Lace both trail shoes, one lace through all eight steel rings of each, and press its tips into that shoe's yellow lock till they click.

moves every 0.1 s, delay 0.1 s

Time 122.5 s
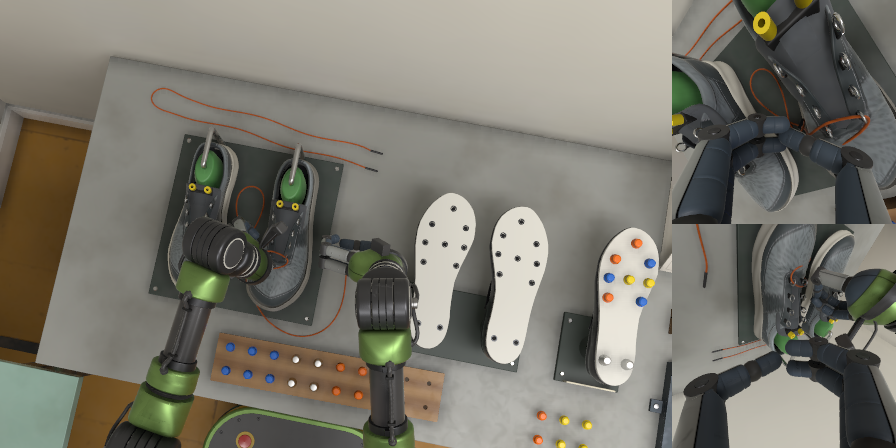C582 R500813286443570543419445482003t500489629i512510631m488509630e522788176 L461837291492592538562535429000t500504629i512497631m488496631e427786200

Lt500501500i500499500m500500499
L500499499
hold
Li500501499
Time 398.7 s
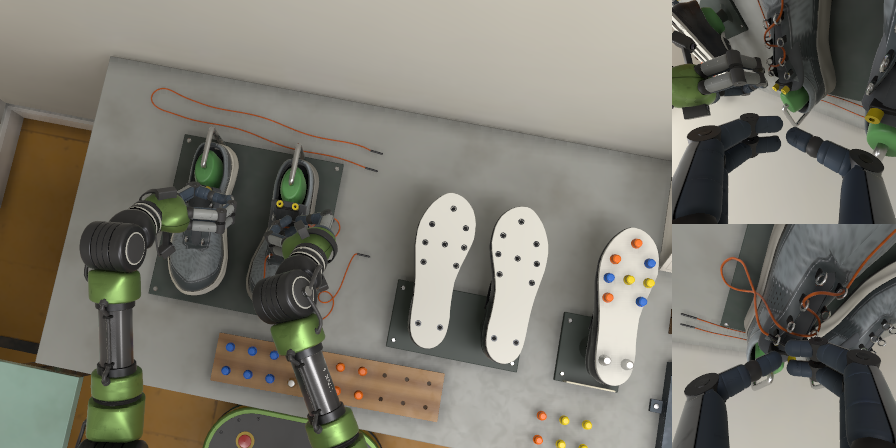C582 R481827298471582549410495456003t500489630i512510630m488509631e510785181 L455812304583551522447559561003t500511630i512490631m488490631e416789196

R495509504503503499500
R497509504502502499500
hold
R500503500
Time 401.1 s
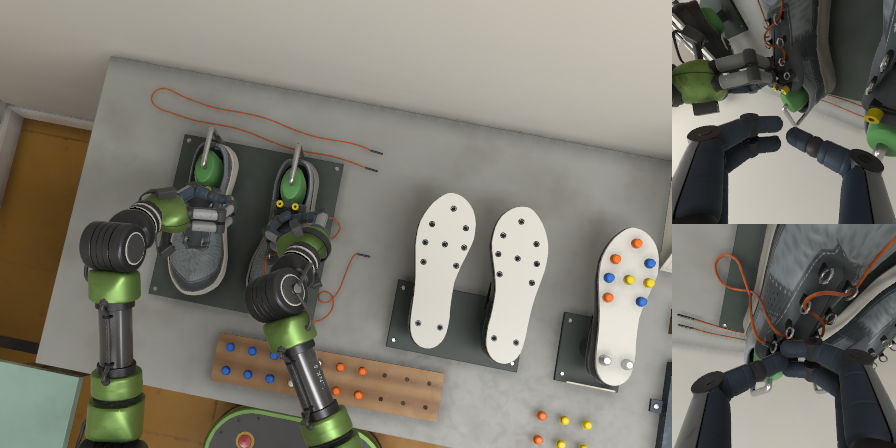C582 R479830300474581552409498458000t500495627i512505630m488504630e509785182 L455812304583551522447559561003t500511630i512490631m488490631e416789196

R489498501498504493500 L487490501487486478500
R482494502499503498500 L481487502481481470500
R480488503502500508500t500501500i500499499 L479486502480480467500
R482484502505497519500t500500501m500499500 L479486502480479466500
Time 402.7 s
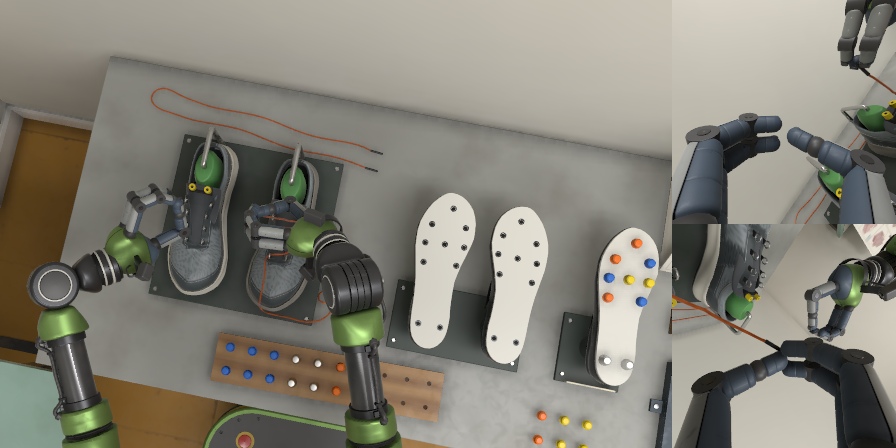C582 R465794297409527530460434437000t500495628i512506630m488504630e519784186 L436792302562485577561571464005t500512630i512489631m488489631e411792181

R486454498492470509500m500498499 L501481479471502467500
R483452498491470507500t500502499i500497499 L503481477471505468500
R481451498492471506500 L505482476471507468500
R481451498493476505500t500501500i500498499m500499499 L505481476472508468500
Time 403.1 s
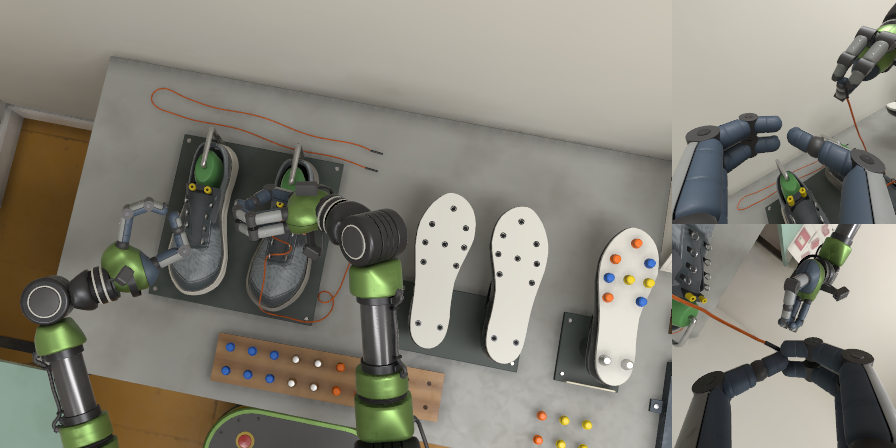C582 R460778296402517495490424436000t500495628i512505631m488504630e519771205 L436786295559489580579526445005t500512630i512489631m488489631e412793177

R482455498494481504500i500499499 L506482475472508467500
R485463497496488502500 L506481475472507467500
R489471497498493501500m500499500 L506481474471508467500
R494484497 L506481475471508467500
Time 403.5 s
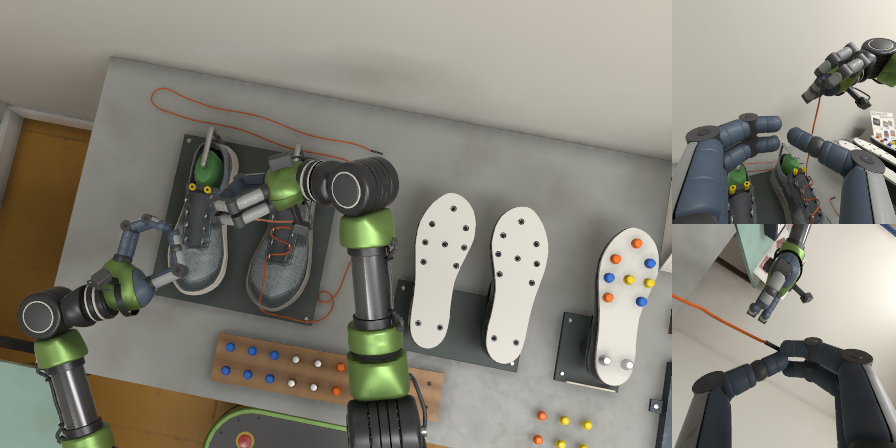C582 R454764295405512473507420441000t500495628i512505631m488504630e516761216 L438780287562492578574475438005t500512630i512489631m488489631e413794170

R500496498 L507481476472508467500
R502502499 L511481480472507468500
L515481486473507469500
L524484502479506476500
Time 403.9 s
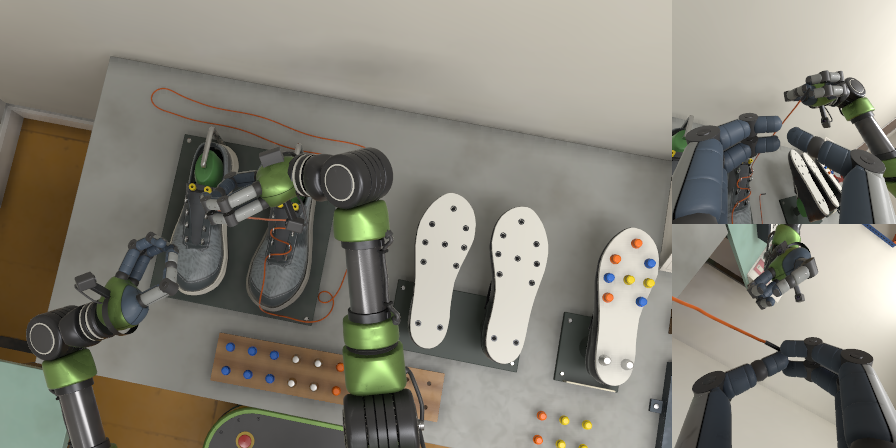C582 R453762295405512471508420441000t500495628i512505631m488504631e516760216 L441773280566492575550430449005t500512630i512489631m488489631e415794162

L530488516487504485500
L531492524494502493500
L526495523
L516498515
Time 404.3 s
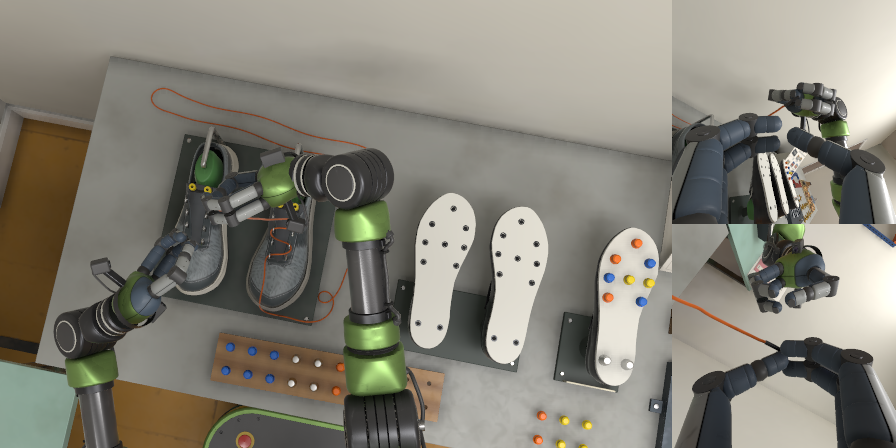C582 R453762295405512471508420441000t500495628i512505631m488504631e516760216 L450769285568492573534415459005t500512630i512489631m488489631e415794167

hold
L502499500
hold
hold
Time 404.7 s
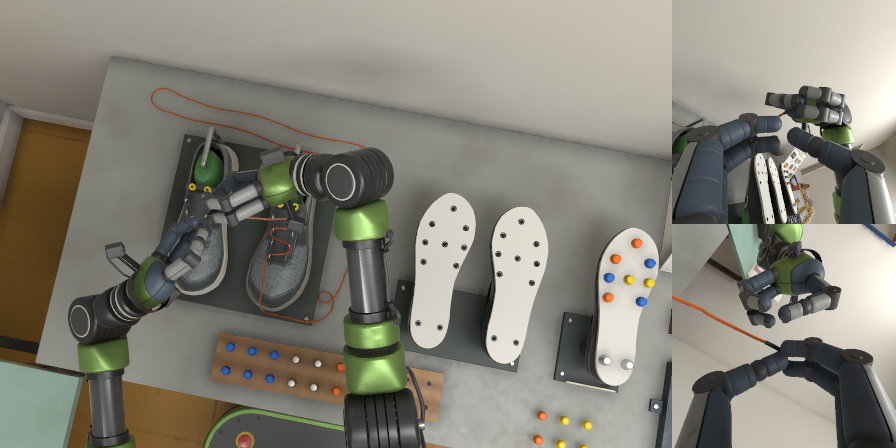C582 R453762295405512471508420441000t500495628i512505631m488504631e516760216 L453769288568492573533415459005t500512630i512489631m488489631e415794168

hold
hold
L501499502503506501500
L502498505506512503500
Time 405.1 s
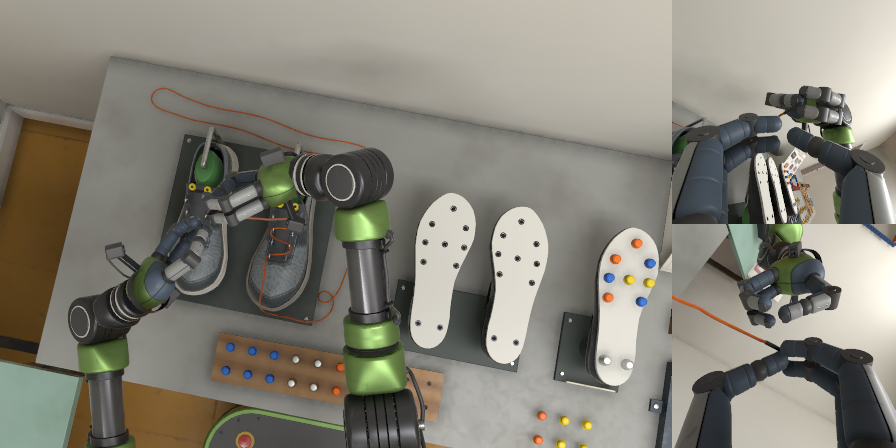C582 R453762295405512471508420441000t500495628i512505631m488504631e516760216 L453769288569492572533415458005t500512630i512489631m488489631e415794169

L502498507508516504500
L502498508508518505500
L503498508508518505500
L504498508507518505500
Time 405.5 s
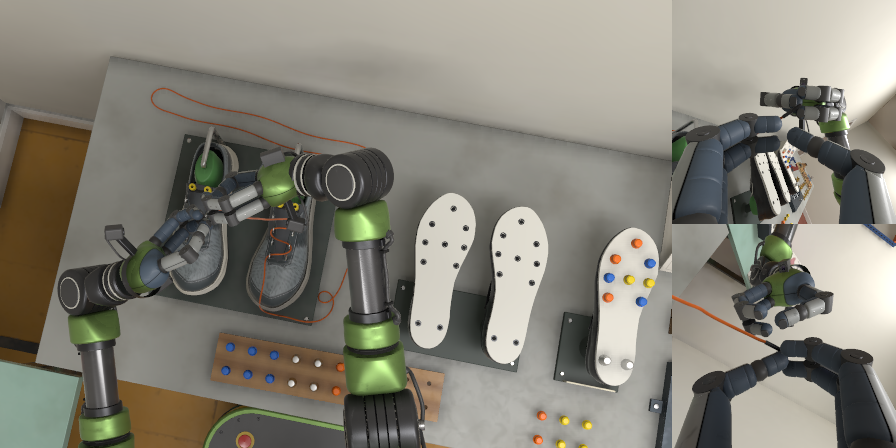C582 R453762295405512471508420441000t500495628i512505631m488504631e516760216 L454769291582489556527421445005t500512630i512489631m488489631e413792183

L508497507505513504500
L510497506503508502500
L510498503
R501499498
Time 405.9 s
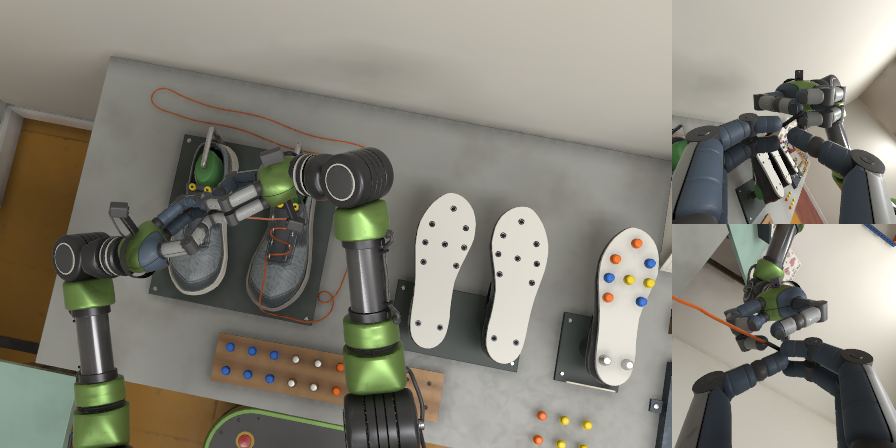C582 R453762295405512471508420441000t500495628i512505631m488504631e516760216 L457768293589489545523425438005t500512630i512489631m488489631e412789193

hold
Lt500496500i500504500m500505500
L500499499t500495500i500505500
Lt500495500i500505500m500505500
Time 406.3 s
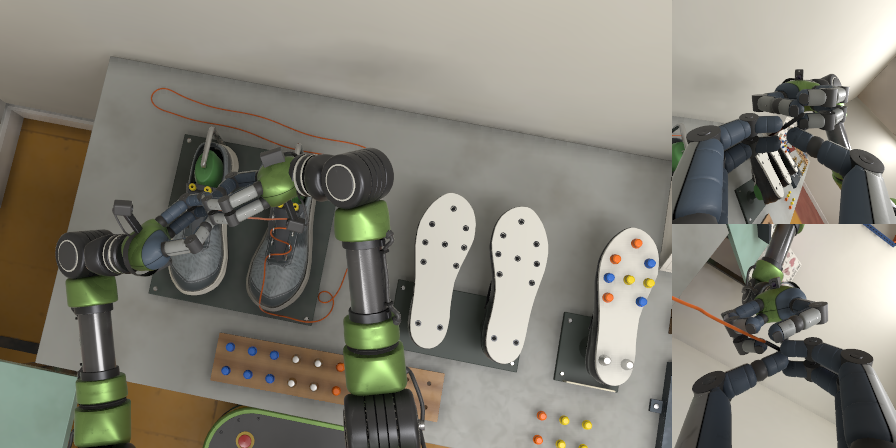C582 R453762295405512471508420441000t500495628i512505631m488504631e516760216 L457768293589490545523425438000t500509630i512492631m488492631e412789193

Lt500495500i500505500m500506500
Lt500495500i500505500m500506500
Lt500497500i500505500
Lt500497498i500502498m500502498
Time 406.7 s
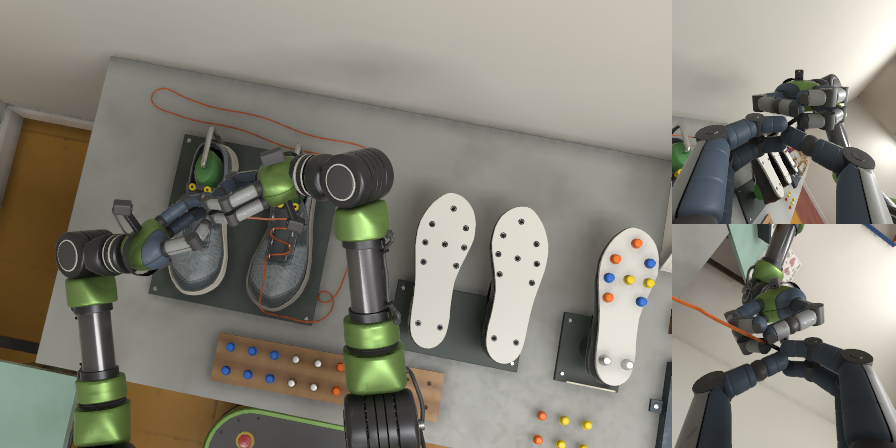C582 R453762295405512471508420441000t500495628i512505631m488504631e516760216 L457768294589490545523425438000t500505631i512495632m488497632e412789193

L501499499t500495496i500504497m500504497
Lt500494496i500504497
hold
hold
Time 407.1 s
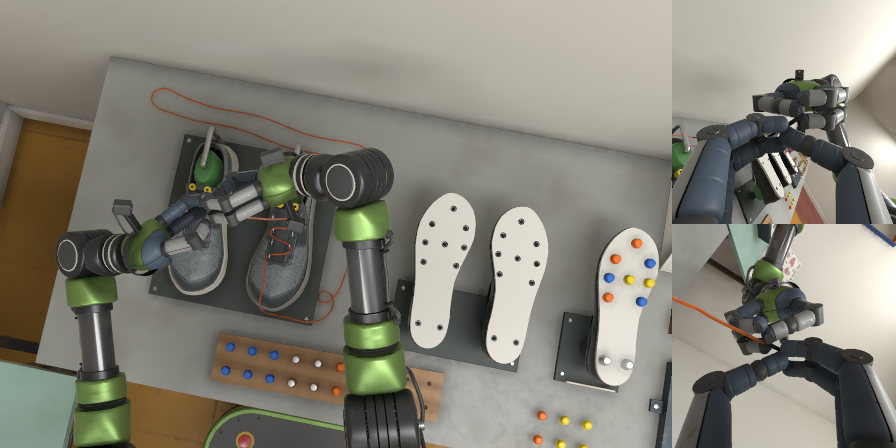C582 R453762295405512471508420441000t500496628i512505631m488504631e516760216 L457768294589490545523425438000t500504629i512495632m488497631e412789193

Lt500496498
hold
L501499498
hold
hold
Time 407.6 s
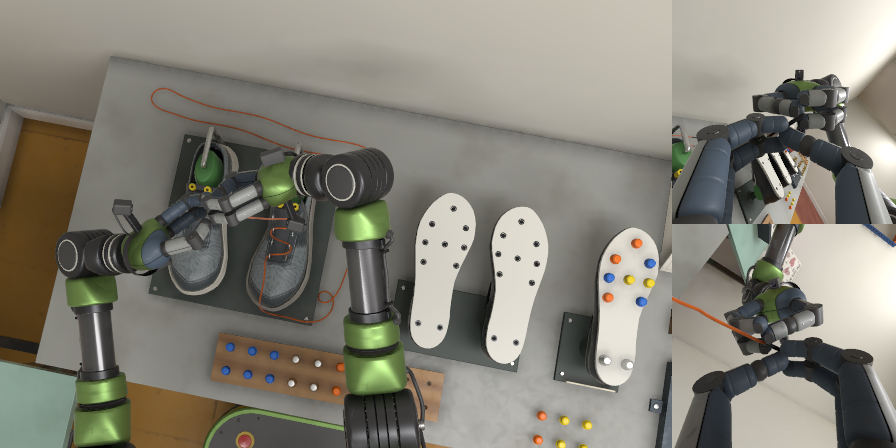C582 R453762295405512471508420441000t500496628i512505631m488504631e516760216 L457768294589490545523425438000t500504629i512495632m488497631e412789193

L501499498
Lt500497498m500503498
Lt500502499i500500498m500499499
Lt500506500i500496499m500494499
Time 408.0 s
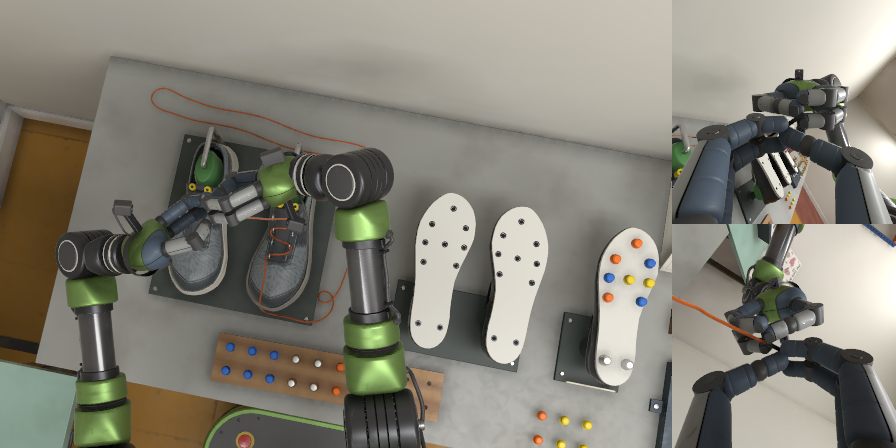C582 R453762295405512471508420441000t500496628i512505631m488504631e516760216 L457768293589490545523425438000t500504629i512495632m488497631e412789193

Lt500508500i500494499m500493499
Lt500506501i500494500m500494500
Li500497500
hold
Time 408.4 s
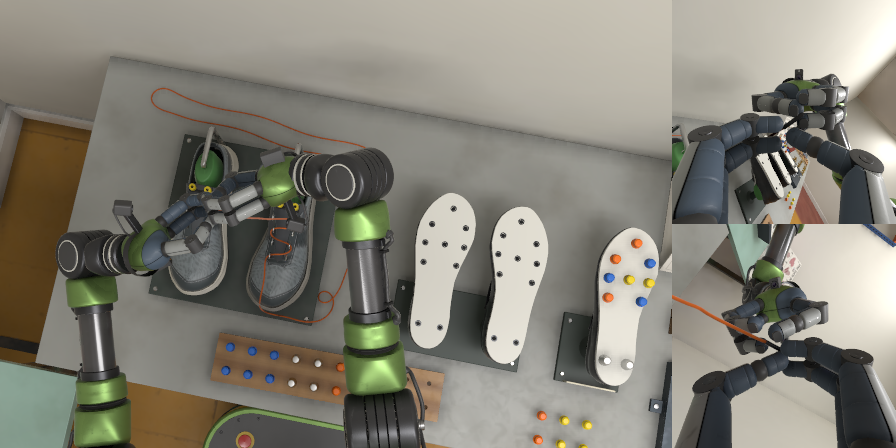C582 R453762295405512471508420441000t500495628i512506631m488504631e516760216 L457768293589490545523425438004t500511629i512490631m488490630e412789193

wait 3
L501499499
L502498499
Lt500495500i500505500m500505500
hold
Lt500495500i500505500
Lt500499499i500501499m500501499
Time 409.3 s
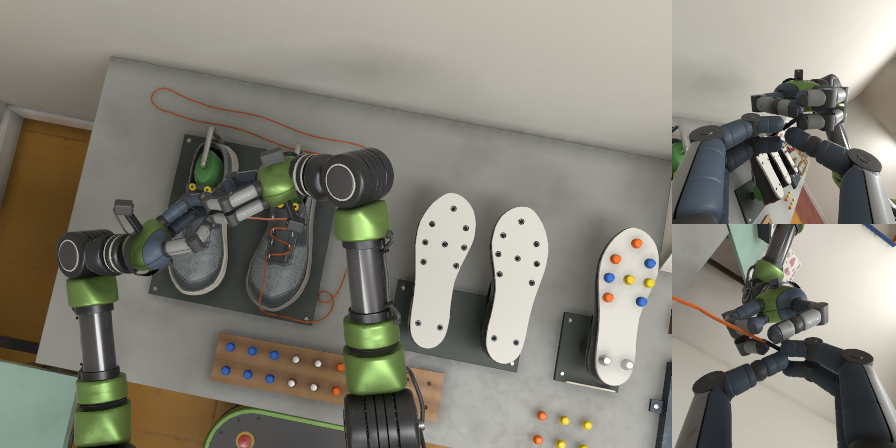C582 R453762295405512471508420441000t500495628i512506631m488504631e516760216 L458768294589490545523425438000t500508630i512493631m488493631e412789193

Lt500497498i500502499m500502499
Li500502498
hold
Lt500498499i500502499
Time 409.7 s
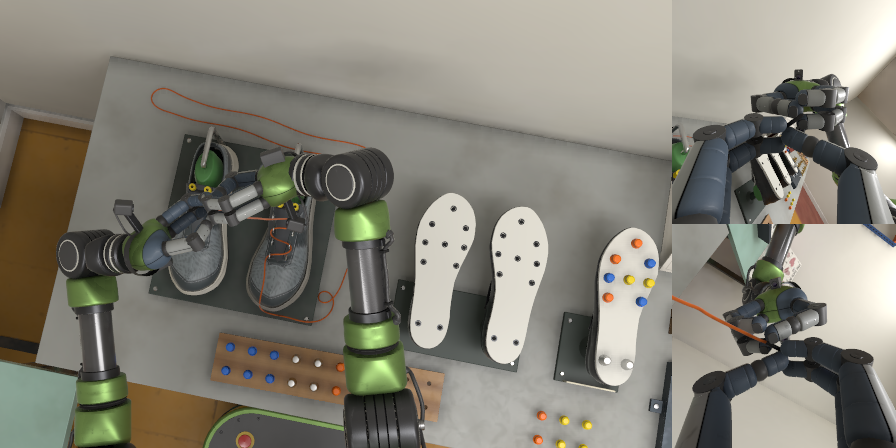C582 R453762295405512471508420441000t500496628i512506631m488504631e516760216 L457768294589490545523425438000t500506628i512494630m488495630e412789193

hold
hold
hold
Rt500500501
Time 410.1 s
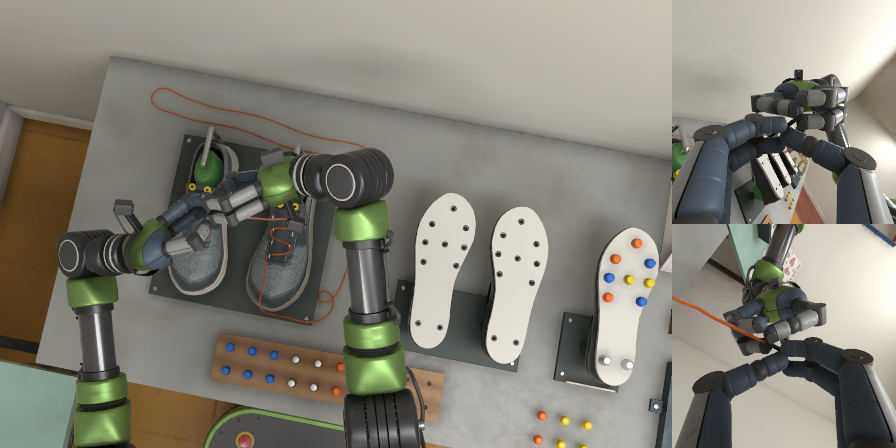C582 R453762295405512471508420441000t500496628i512506631m488504631e516760216 L457768294589490545523425438000t500505628i512494630m488495630e412789193

Rt500498501i500501500m500501500
Rt500495501i500503500m500504500
Rt500494501i500504500m500505500
Rt500495501 Li500502499m500502499
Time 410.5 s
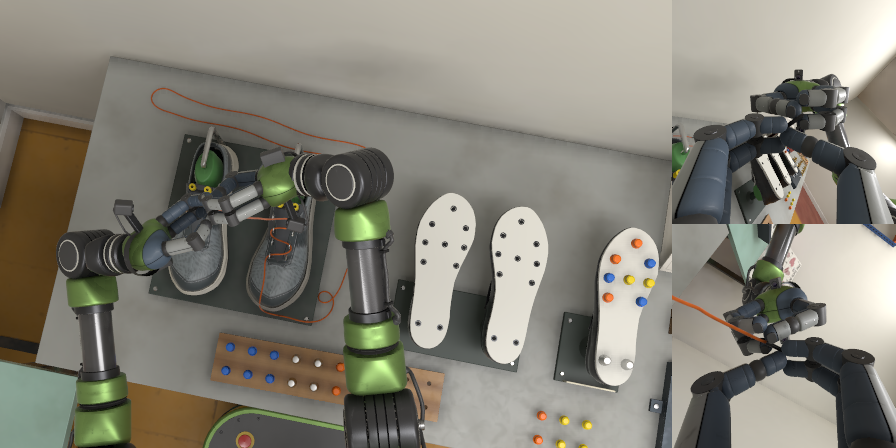C582 R453762295405512471508420441000t500492629i512508631m488507631e516760216 L457768294589490545523425438000t500505628i512494630m488495630e412789193

Rt500496501
Rt500497501 Lm500501500
Lt500499500
hold
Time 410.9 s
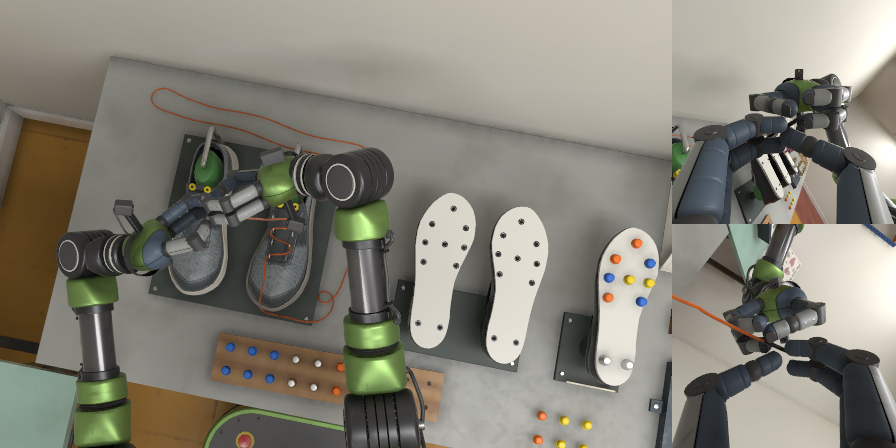C582 R453762295405512471508420441003t500489629i512509631m488509631e516760216 L457768294589490545523425438000t500505628i512494630m488495630e412789193

hold
R507499500 L497500498502498502500
R517498503499501501500 L491503495505496504500
R528500506496505503500 L488507494511491508500
